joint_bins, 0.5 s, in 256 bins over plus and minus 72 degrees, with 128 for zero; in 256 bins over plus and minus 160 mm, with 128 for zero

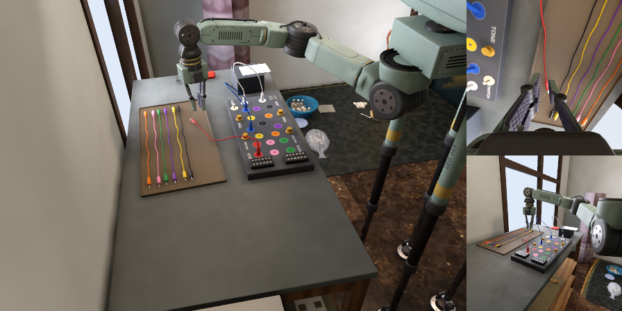R joints 65 99 -82 73 97 -101 -99, 757 -287 99, -1 2 -100, 95 30 0, 15. Torso joints 578. Base. Camera 782 781 728, -10 -77 -63, -98 17 -5

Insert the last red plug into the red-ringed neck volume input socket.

128 124 125 127 124 132 116 31 128 128 128 128
